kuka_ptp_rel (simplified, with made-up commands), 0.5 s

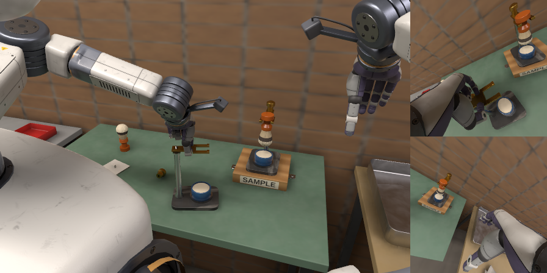R joints 113 53 -89 102 80 -82 49, 582 -243 344, 0 0 -100, 100 0 0, 96, tips 15 -12 123, 21 106 124, 4 106 125, -13 107 122, -28 104 102. L joints 111 30 -116 108 65 -80 112, 576 131 168, 4 -3 -100, -87 -49 -2, 10, tips 18 -29 107, 19 -63 108, 6 -45 62, -10 -43 56, -22 -42 51. Torso joints 679. Base. Camera -16 -255 584, 77 44 -47, 49 -87 -1

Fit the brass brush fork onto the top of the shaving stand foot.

L: PTP_REL {A1 -0.57, A2 -0.09, A3 -0.07, A4 -0.34, A5 0.00, A6 0.20, A7 -0.14}
L: GRIP(0.0)
